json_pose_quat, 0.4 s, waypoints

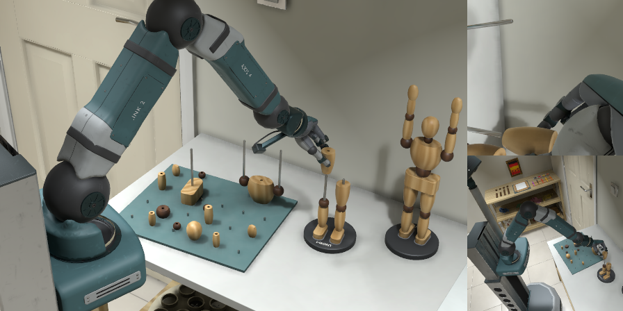R 687 21 231, 43 -46 -78, 73 69 0, 17, tips 15 24 124, 16 66 126, 7 45 63. Camera -395 -1052 1194, 51 67 -54, 80 -60 0
{"arm": {"position": [0.687, 0.021, 0.231], "rotation": [0.307, 0.372, 0.866, -0.133], "gripper": 0.017, "thumb": [0.015, 0.024, 0.124], "index": [0.016, 0.066, 0.126], "middle": [0.007, 0.045, 0.063]}}

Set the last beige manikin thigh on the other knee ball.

{"arm": {"position": [0.688, 0.021, 0.220], "rotation": [0.307, 0.372, 0.866, -0.132], "gripper": 0.001, "thumb": [0.016, 0.036, 0.122], "index": [0.017, 0.054, 0.123]}}
